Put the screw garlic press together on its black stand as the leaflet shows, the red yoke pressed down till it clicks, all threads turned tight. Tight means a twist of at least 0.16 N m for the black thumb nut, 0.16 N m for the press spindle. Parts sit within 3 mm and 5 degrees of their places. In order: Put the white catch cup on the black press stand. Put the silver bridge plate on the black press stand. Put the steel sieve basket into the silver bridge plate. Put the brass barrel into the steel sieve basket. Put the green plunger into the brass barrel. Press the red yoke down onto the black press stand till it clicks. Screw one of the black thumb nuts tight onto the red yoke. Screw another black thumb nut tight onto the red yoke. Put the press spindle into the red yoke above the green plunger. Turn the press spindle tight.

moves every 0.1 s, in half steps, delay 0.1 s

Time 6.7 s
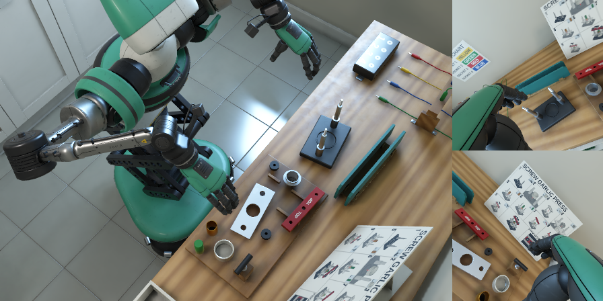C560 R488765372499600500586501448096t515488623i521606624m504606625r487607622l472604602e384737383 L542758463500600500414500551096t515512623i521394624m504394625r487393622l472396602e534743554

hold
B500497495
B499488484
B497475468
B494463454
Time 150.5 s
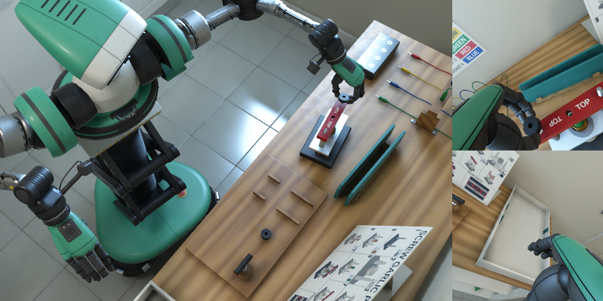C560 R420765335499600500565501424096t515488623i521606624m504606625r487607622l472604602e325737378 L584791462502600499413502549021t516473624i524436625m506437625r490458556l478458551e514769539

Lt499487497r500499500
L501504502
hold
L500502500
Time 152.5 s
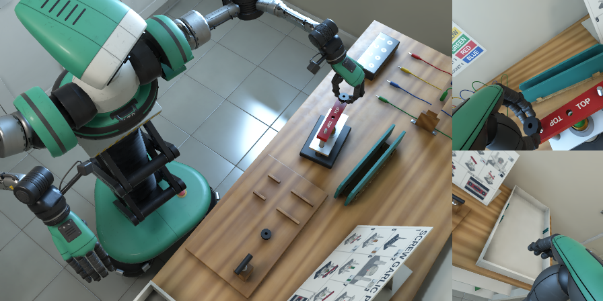C560 R420765335499600500565501424096t515488623i521606624m504606625r487607622l472604602e325737378 L584791462502600499413502549021t516473624i524436625m506438625r490457556l478458551e514769539

hold
L500506500
L502504499
L504502500
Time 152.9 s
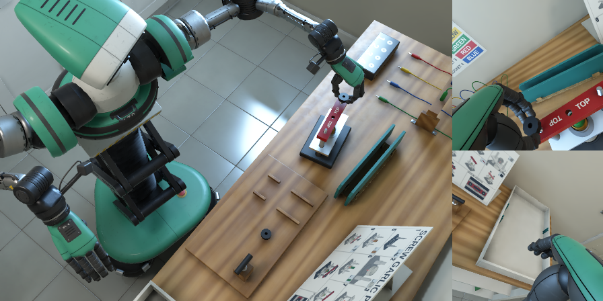C560 R420765335499600500565501424096t515488623i521606624m504606625r487607622l472604602e325737378 L584791462502600499413502548021t516473624i524436625m506438625r490457556l478458551e514769539

L503502501
hold
hold
L500504500
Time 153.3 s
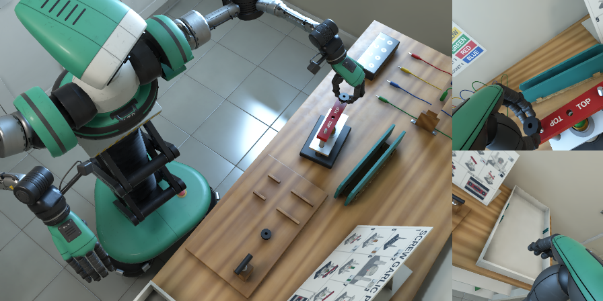C560 R420765335499600500565501424096t515488623i521606624m504606625r487607622l472604602e325737378 L584791462502600499413502549021t516473624i524436625m506438625r490457556l478458551e514769539

hold
L501502497
L502500495
hold
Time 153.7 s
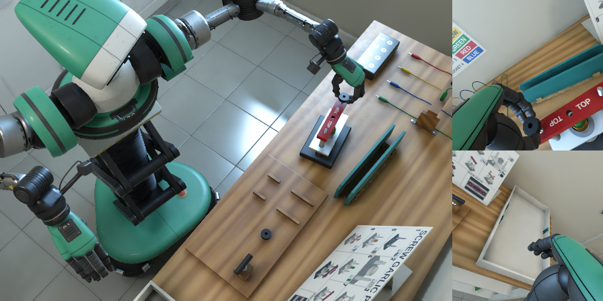C560 R420765335499600500565501424096t515488623i521606624m504606625r487607622l472604602e325737378 L584791461502600499413502549021t516473624i524436625m506438625r490457556l478458551e514769539

L499498498
L497498499
L497498499
L496496500
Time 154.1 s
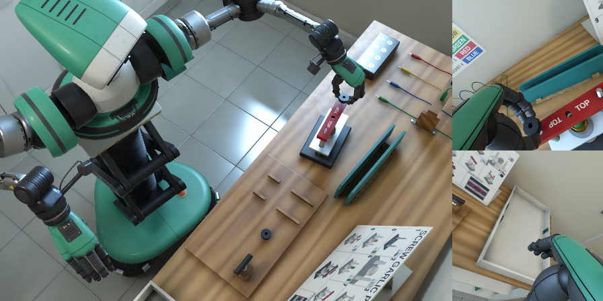C560 R420765335499600500565501424096t515488623i521606624m504606625r487607622l472604602e325737378 L584791461502600499413502549021t516473624i524436625m506438625r490457556l478458551e514769539

L496496502
hold
L498502501
Lt500487497
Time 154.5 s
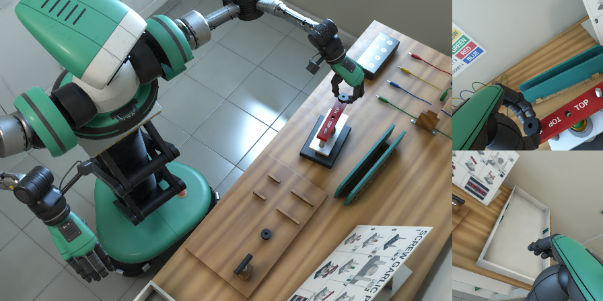C560 R420765335499600500565501424096t515488623i521606624m504606625r487607622l472604602e325737378 L584791461502600499413502549021t516473624i524436625m506438625r490457556l478458551e514769539

L500504500
L500504500
L500504500
L500506500
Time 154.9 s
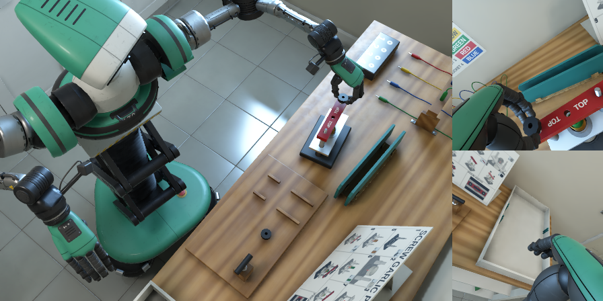C560 R420765335499600500565501424096t515488623i521606624m504606625r487607622l472604602e325737378 L584791461502600499413502549021t515473624i524436625m506438625r490457556l478458551e514769539

L503504501
L502502504
L499500503
hold
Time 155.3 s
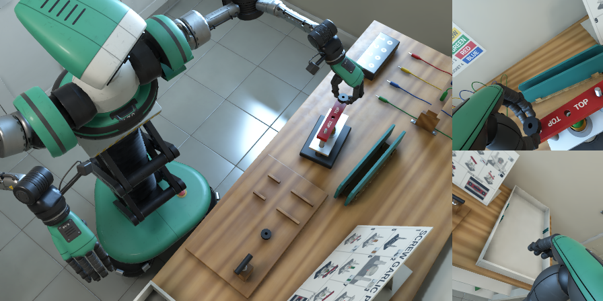C560 R420765335499600500565501424096t515488623i521606624m504606625r487607622l472604602e325737378 L584791461502600499413502549021t515473624i524436625m506438625r490457556l478458551e514769539

L498502501
L500504500
hold
hold
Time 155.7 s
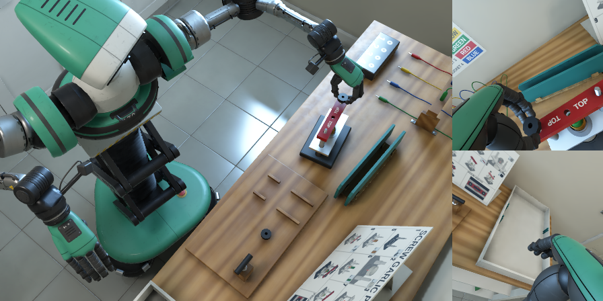C560 R420765335499600500565501424096t515488623i521606624m504606625r487607622l472604602e325737378 L584791461502600499413502549021t515473624i524436625m506438625r490457556l478458551e514769539

L502502504
L503502505
L503500505
L504496503
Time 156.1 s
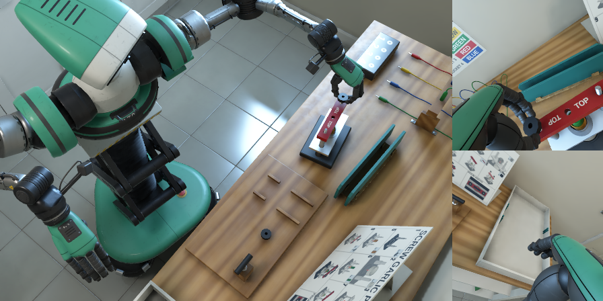C560 R420765335499600500565501424096t515488623i521606624m504606625r487607622l472604602e325737378 L584792462502600499413502549021t515473624i524436625m506438625r490457556l478458551e513769540

hold
L502498499
L499504498
hold
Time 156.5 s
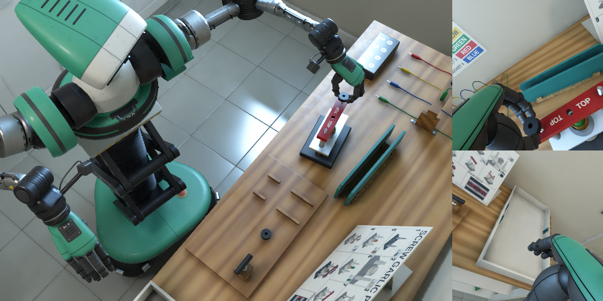C560 R420765335499600500565501424096t515488623i521606624m504606625r487607622l472604602e325737378 L584791462502600499413502548021t515473624i524436625m506438625r490457556l478458551e513769539

L498506501
hold
L500504500
L502500499
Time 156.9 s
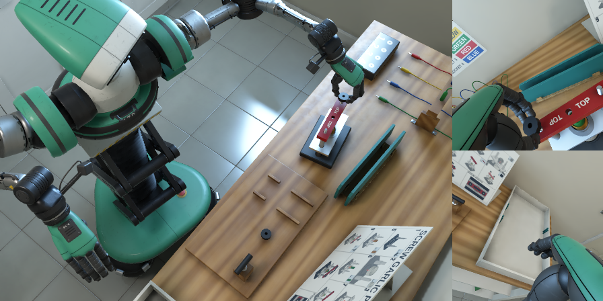C560 R420765335499600500565501424096t515488623i521606624m504606625r487607622l472604602e325737378 L584791462502600499413502548021t515473624i524436625m506438625r490457556l478458551e513769540

hold
L500502500
hold
L500504500
hold
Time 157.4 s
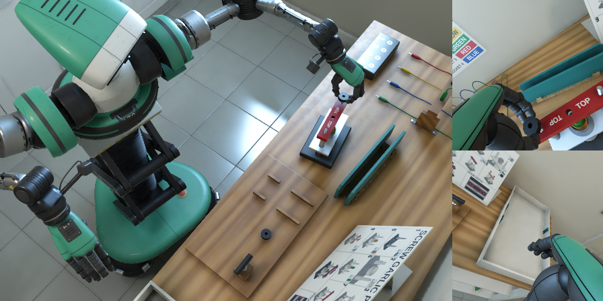C560 R420765335499600500565501424096t515488623i521606624m504606625r487607622l472604602e325737378 L584791462502600499413502549021t515473624i524436625m506438625r490457556l478458551e513769539

L503504501
L504502500
L505500497
L505498497
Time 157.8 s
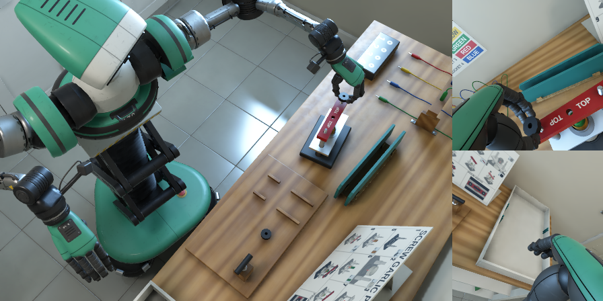C560 R420765335499600500565501424096t515488623i521606624m504606625r487607622l472604602e325737378 L584791462502600499413502549021t515473624i524436625m506438625r490457556l478458551e514769539

L504498498
L500500500
hold
L498502501
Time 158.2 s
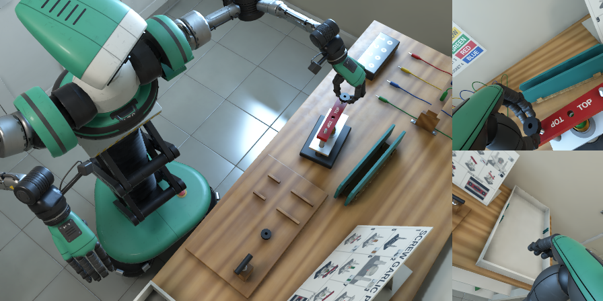C560 R420765335499600500565501424096t515488623i521606624m504606625r487607622l472604602e325737378 L585791462502600499413502549021t515473625i524436625m506438625r490457556l478458551e514769539

L498504501
hold
L499504498
hold
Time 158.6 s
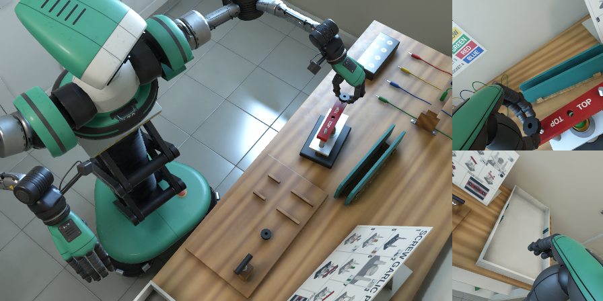C560 R420765335499600500565501424096t515488623i521606624m504606625r487607622l472604602e325737378 L585791462502600499413502548021t515473624i524436625m506438625r490457556l478458551e514769539

L501502497
L500500496
hold
L500498496t501486496
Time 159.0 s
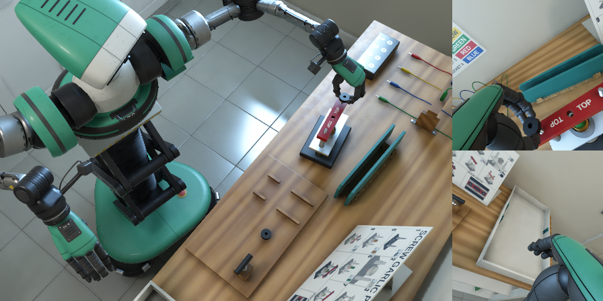C560 R420765335499600500565501424096t515488623i521606624m504606625r487607622l472604602e325737378 L585791461502600499413502548021t515473624i524436625m506438625r490457556l478458551e514770538

L498498496
L499496498
L498496501
L498496501
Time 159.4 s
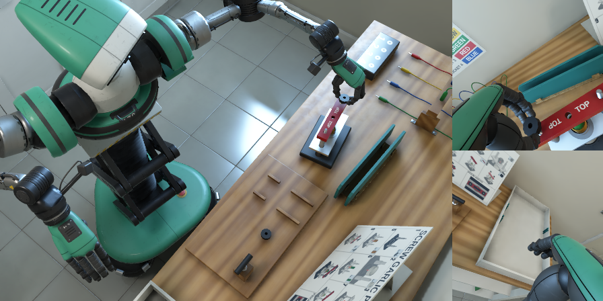C560 R420765335499600500565501424096t515488623i521606624m504606625r487607622l472604602e325737378 L585791461502600499413502549021t515473624i524436625m506438625r490457556l478458551e514770538

L498500501
hold
L500504500
L500504500
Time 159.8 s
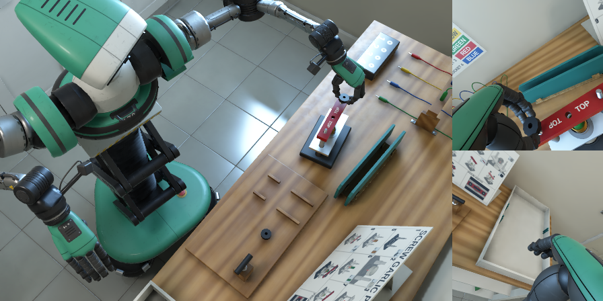C560 R420765335499600500565501424096t515488623i521606624m504606625r487607622l472604602e325737378 L584791461502600499413502549021t515473624i524436625m506438625r490457556l478458551e514770538

L500504500
L500504500
L498504501
hold
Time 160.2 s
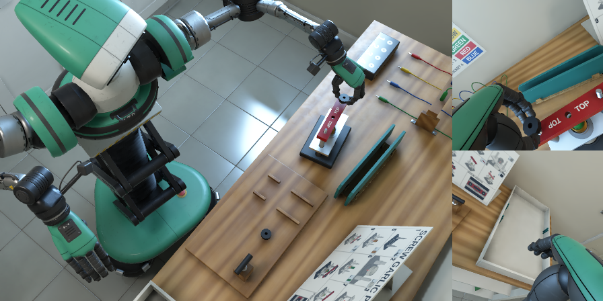C560 R420765335499600500565501424096t515488623i521606624m504606625r487607622l472604602e325737378 L584791461502600499413502549021t515473624i524436625m506438625r490457556l478458551e514769538

L501502502
L498500501
hold
L496500500
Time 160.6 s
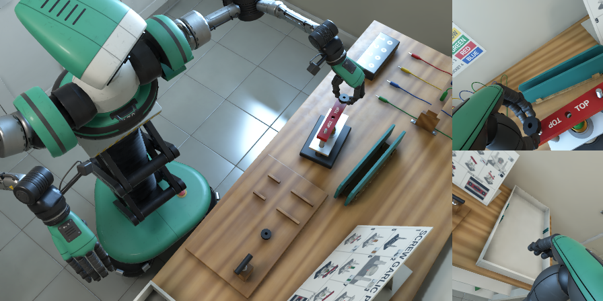C560 R420765335499600500565501424096t515488623i521606624m504606625r487607622l472604602e325737378 L584791461502600499413502549021t515473624i524436625m506437625r490457556l478458551e514769539

L496498502
hold
L498502501
hold
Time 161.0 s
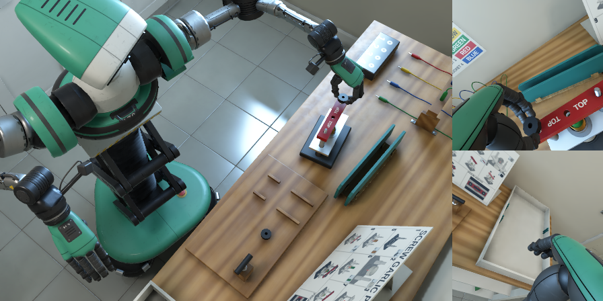C560 R420765335499600500565501424096t515488623i521606624m504606625r487607622l472604602e325737378 L584791461502600499413502549021t515473624i524436625m506437625r490457556l478458551e514769539

L500504500
hold
L503504501
hold
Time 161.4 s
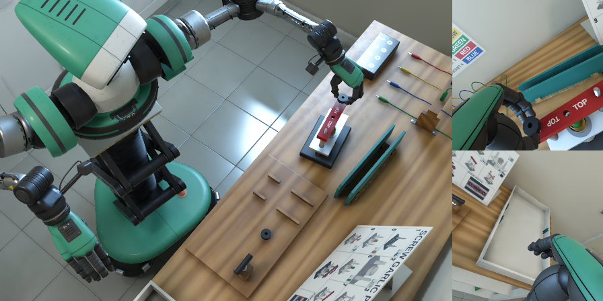C560 R420765335499600500565501424096t515488623i521606624m504606625r487607622l472604602e325737378 L583791461502600499413502549021t515473624i524436625m506438625r490457556l478458551e514769539

L501500502
L499500503
hold
L500498504
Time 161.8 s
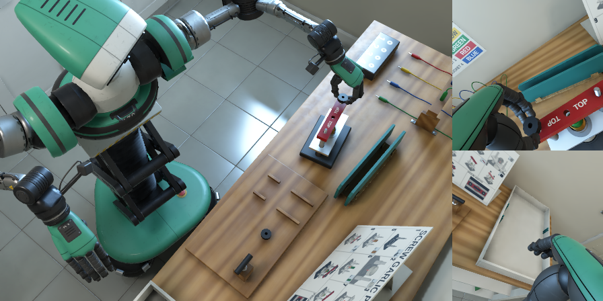C560 R420765335499600500565501424096t515488623i521606624m504606625r487607622l472604602e325737378 L583791461502600499413502549021t515473624i524436625m506438625r490457556l478458551e514769539

hold
L500498504
L500496504t502487497i498506499
hold
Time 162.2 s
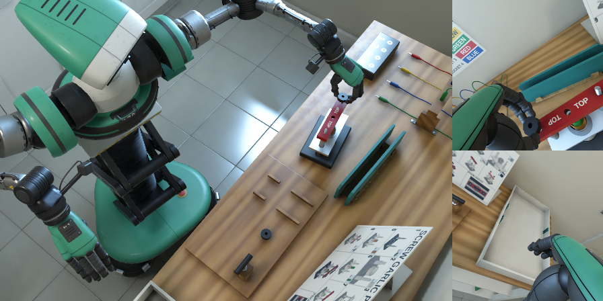C560 R420765335499600500565501424096t515488623i521606624m504606625r487607622l472604602e325737378 L583791462502600499413502548021t515473624i524436625m506437625r490457556l478458551e513769540

L501498502
L500502500
L500504500
L500504500
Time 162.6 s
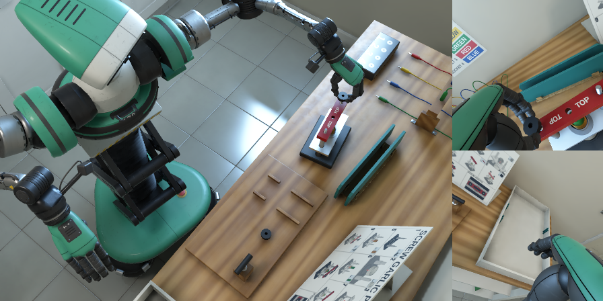C560 R420765335499600500565501424096t515488623i521606624m504606625r487607622l472604602e325737378 L584791462502600499413502549021t516473624i523435625m506438625r490457556l478458551e513768540

L500504500
L500506500
L499504498t500487496
L500504496
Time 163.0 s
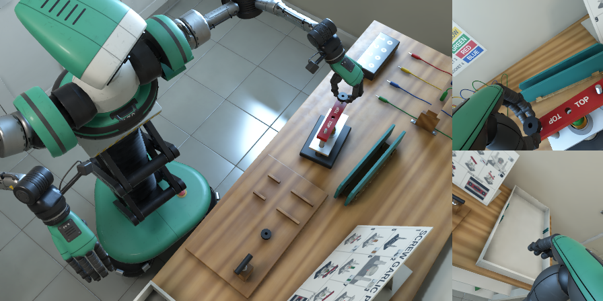C560 R420765335499600500565501424096t515488623i521606624m504606625r487607622l472604602e325737378 L584791462502600499413502548021t516473624i523436625m506438625r490457556l478458551e513768540

L501500497
L503500501
hold
L503494501
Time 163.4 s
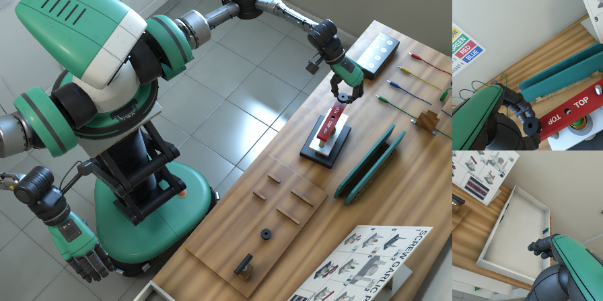C560 R420765335499600500565501424096t515488623i521606624m504606625r487607622l472604602e325737378 L584792462502600499413502549021t516473624i523436625m506438625r490457556l478458551e513769540

L501496502t499487497
L500498500
L497504499
L499504498
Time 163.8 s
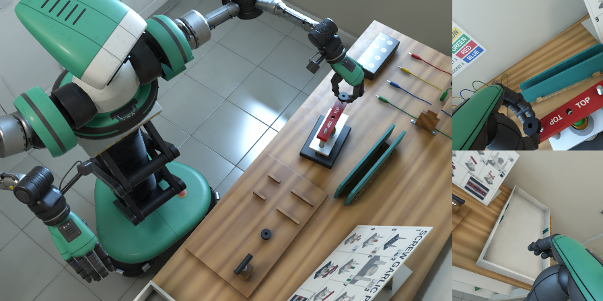C560 R420765335499600500565501424096t515488623i521606624m504606625r487607622l472604602e325737378 L584791462502600499413502548022t515473624i523436625m506438625r490457556l478458551e513769540

L500504500
L500504500
L501504502
L504502503
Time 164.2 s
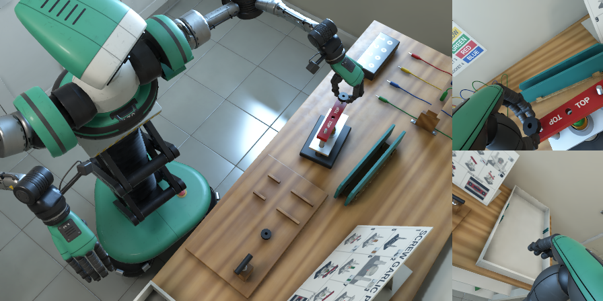C560 R420765335499600500565501424096t515488623i521606624m504606625r487607622l472604602e325737378 L584791462502600499413502548021t515473624i523436625m506438625r490457556l478458551e513769540

L503500501
L499500498
L499502498
L500504500
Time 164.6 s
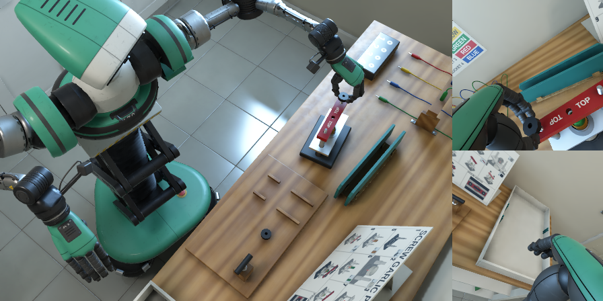C560 R420765335499600500565501424096t515488623i521606624m504606625r487607622l472604602e325737378 L584791462502600499413502549021t515473624i523436625m506438625r490457556l478458551e513769540

L500506500
hold
L502504499
L504502500
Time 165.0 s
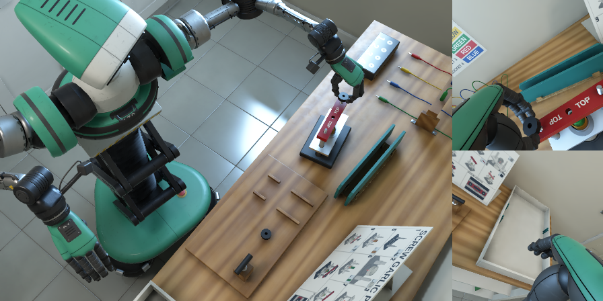C560 R420765335499600500565501424096t515488623i521606624m504606625r487607622l472604602e325737378 L584791462502600499413502548021t514473624i523436625m506437625r490457556l478458551e513769540

hold
hold
hold
L500504500
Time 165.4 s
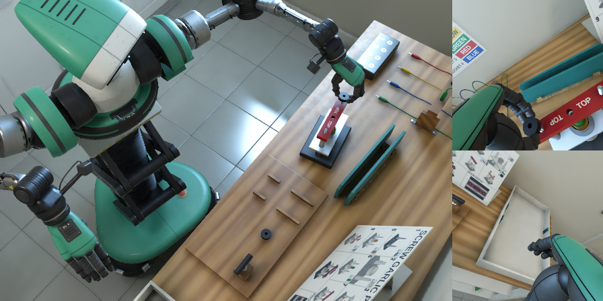C560 R420765335499600500565501424096t515488623i521606624m504606625r487607622l472604602e325737378 L584791462502600499413502549021t514473624i523436625m506438625r490457556l478458551e513769539

hold
L504500498
L506500499
L506500499
L504498498
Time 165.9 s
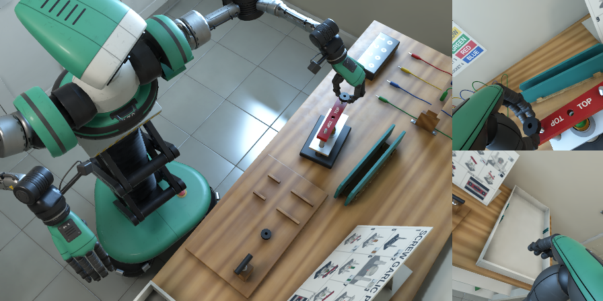C560 R420765335499600500565501424096t515488623i521606624m504606625r487607622l472604602e325737378 L585791462502600499413502549021t514473624i523436625m506438625r490457556l478458551e514769539

L502496495
L499498498
L499496498
L499496498
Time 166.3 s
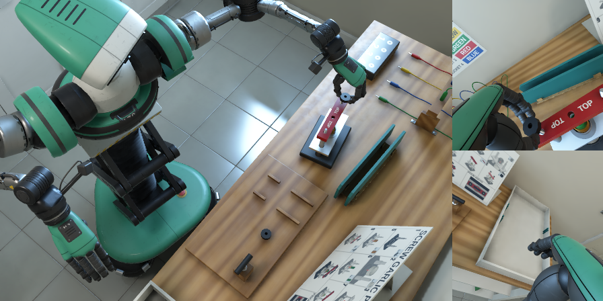C560 R420765335499600500565501424096t515488623i521606624m504606625r487607622l472604602e325737378 L585791462502600499413502548021t514473624i523436625m506438625r490457556l478458551e514769538

L499498498
L500502500
L500504500
L500504500
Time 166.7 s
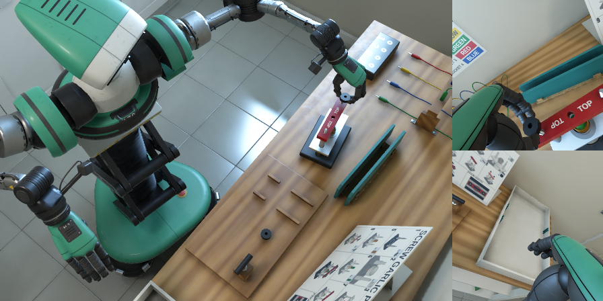C560 R420765335499600500565501424096t515488623i521606624m504606625r487607622l472604602e325737378 L585791461502600499413502549021t514473624i523436625m506438625r490457556l478458551e514770538

L500504500
L500504500
L500504500
hold
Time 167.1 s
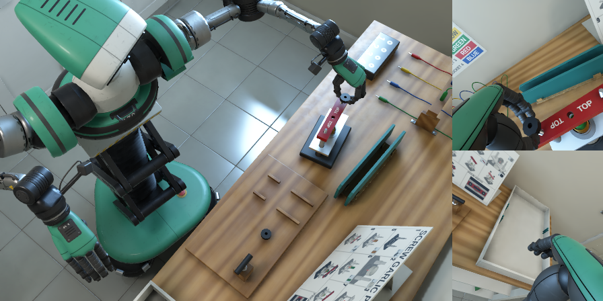C560 R420765335499600500565501424096t515488623i521606624m504606625r487607622l472604602e325737378 L585791461502600499413502548021t514473624i523436625m506438625r490457556l478458551e514770538

hold
L500496500
L500492500
hold
hold
